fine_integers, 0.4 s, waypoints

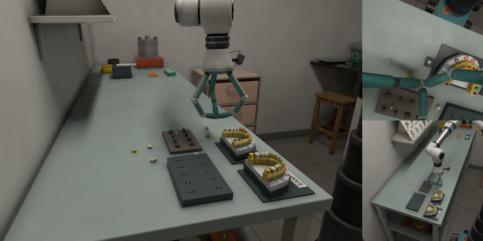R 407 -114 47, -2 5 -100, 10 99 4, 8, tips 0 -10 167, 9 5 167, -9 6 167. Base. Camera 606 518 311, -15 -92 -36, -99 16 -1
40663,-11443,4749,-1621,-31166,-718,802,0,-995,16663,941,501,16732,-906,553,16698,0,0,0

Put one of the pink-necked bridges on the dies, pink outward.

36945,-1426,4622,5345,-30707,-1714,0,0,-803,16571,550,297,16494,-518,323,16479,-4,1,-5
